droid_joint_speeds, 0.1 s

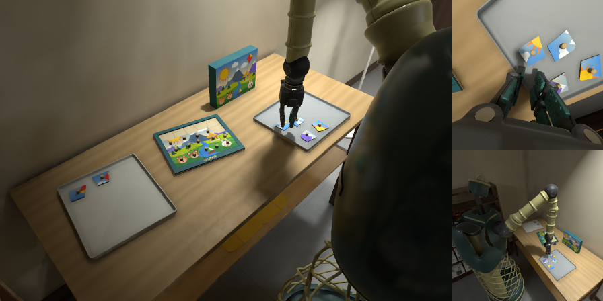R joints 141 36 -37 134 -8 5 36, 343 -546 76, 0 0 -100, -98 -21 0, 22. Torso joints 702. Base. Camera 307 462 859, 19 -69 -69, -96 -27 0

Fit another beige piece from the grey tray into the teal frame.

[0.20, 0.31, -0.40, 0.11, 0.24, 0.18, 0.23, 0.80, 0.000, 0.000, 0.000, 0.00]
